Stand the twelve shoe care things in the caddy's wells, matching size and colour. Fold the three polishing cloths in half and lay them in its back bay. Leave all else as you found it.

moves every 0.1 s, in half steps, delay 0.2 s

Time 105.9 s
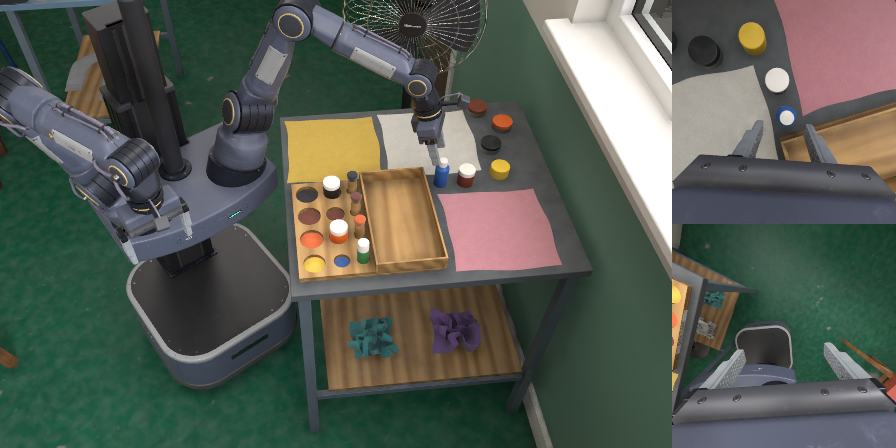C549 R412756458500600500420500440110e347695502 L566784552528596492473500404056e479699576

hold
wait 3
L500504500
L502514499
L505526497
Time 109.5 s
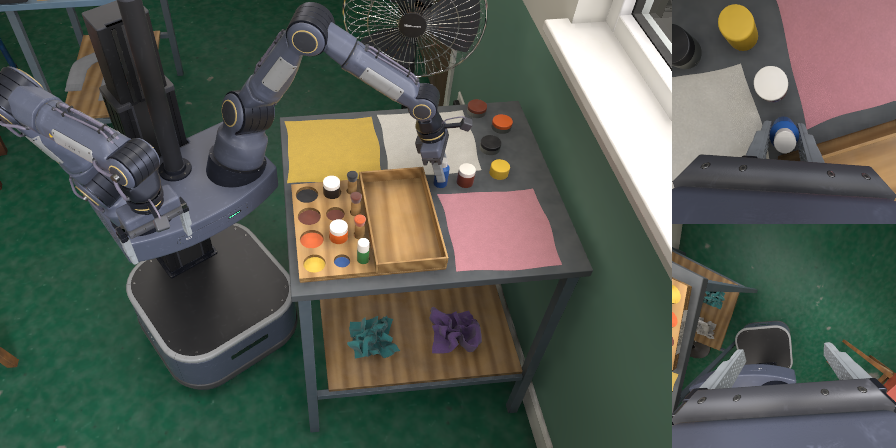C549 R412756458500600500420500440110e347695501 L570800550529595492472500404034e487704570

L496456501
L494432500
L487420496
L469422476500496500500
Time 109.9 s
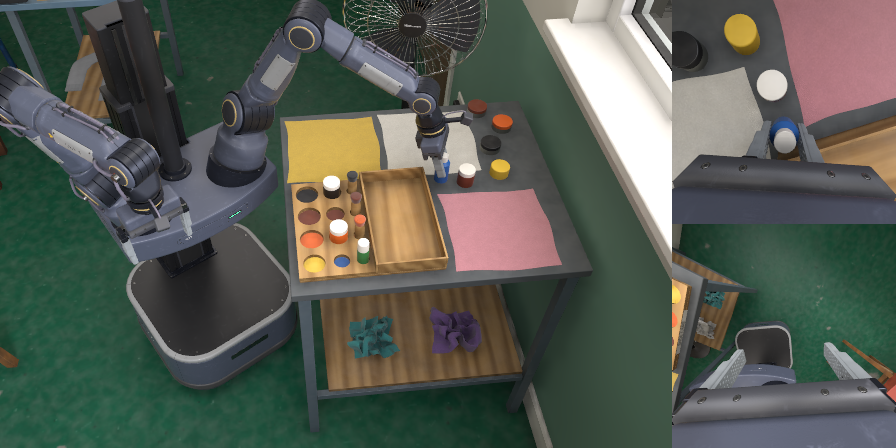C549 R412756458499600500420500440110e347695501 L569794549529595492472500404034e485702571

L451438454500494500500
L439460438500492500500
L433474430499492502500
L432480428499492502500e465488483
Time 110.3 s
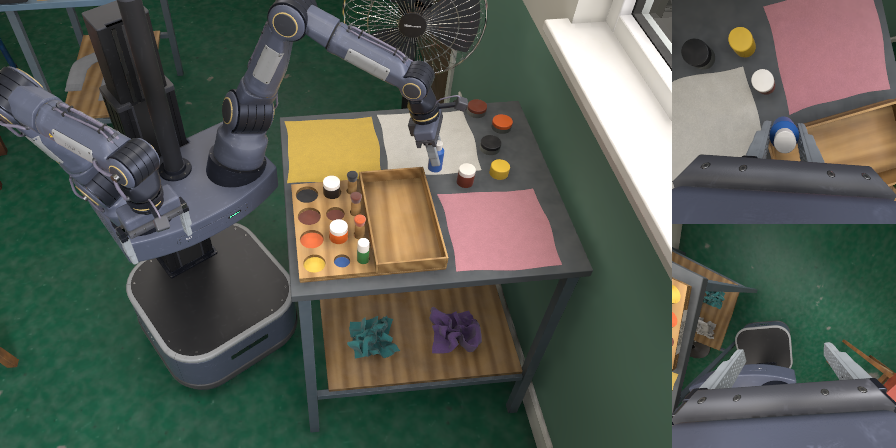C549 R412756458499600500420500440110e347695501 L562779543529595493475500403034e477698575

L432482428500492500500
L430486425500492500500
L433488430500492500500
L431492429500492500500
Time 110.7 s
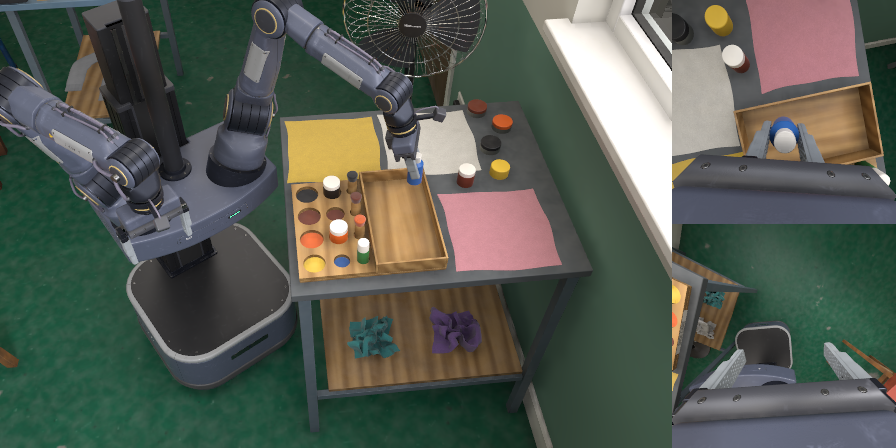C549 R412756458499600500420500440110e347695501 L545775525530595495482500402034e467694572

L430492427500492500500
L430496427499492502500
L432498428499492502500
L432500428500492500500
